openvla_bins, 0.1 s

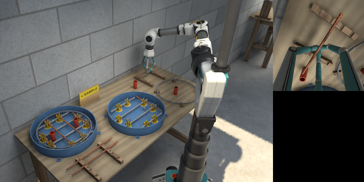R 86 -149 1970, -4 82 57, 76 40 -51, 0, tips 0 -4 199, 4 3 199, -4 3 199. Base. Camera 1073, 4 -82 -57

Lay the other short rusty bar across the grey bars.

123 134 112 129 118 120 17 128 128 128 128 128 128 128 128 128 128 128 128
